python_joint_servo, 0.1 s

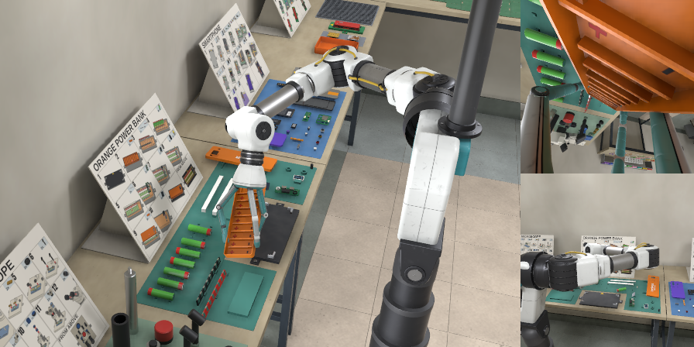R joints 76 49 -95 106 -84 57 60, 431 -30 74, -7 46 -89, -98 14 15, 51, tips 0 -45 198, 10 6 194, 0 40 191. Torso joints 404. Base. Camera 65 1356 1227, 19 -81 -55, -96 -27 6
arm.servo_j([1.328, 0.863, -1.661, 1.845, -1.458, 0.995, 1.049])
arm.gripper.move(0.051)
arm.move_thumb(0.000, -0.045, 0.198)
arm.move_index(0.010, 0.006, 0.194)
arm.move_middle(0.000, 0.040, 0.191)
torso.move(0.404)
base.move(0.000, 0.000, 0.000)

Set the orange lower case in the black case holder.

arm.servo_j([1.142, 1.046, -1.587, 1.807, -1.194, 0.891, 0.720])
arm.gripper.move(0.036)
arm.move_thumb(0.000, -0.011, 0.192)
arm.move_index(0.006, 0.005, 0.193)
arm.move_middle(-0.004, -0.016, 0.186)
